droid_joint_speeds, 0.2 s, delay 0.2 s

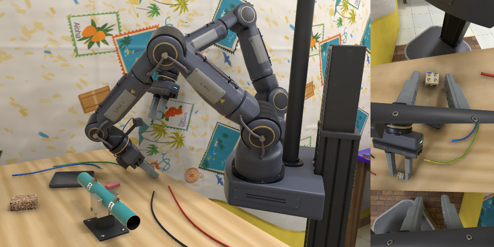R joints -39 31 1 98 -8 42 -16, 423 96 170, 17 36 -92, 86 -50 -4, 28. L joints 13 45 -3 90 3 81 28, 379 221 20, -56 -45 -69, -63 78 0, 38. Torso joints 449. Camera -33 1204 432, 29 -93 -23, -95 -31 3

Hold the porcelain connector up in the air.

[0.00, 0.00, 0.00, 0.00, 0.00, 0.00, 0.00, 0.75, 0.00, 0.02, 0.00, -0.01, 0.00, -0.02, 0.00, 0.65, 0.000]
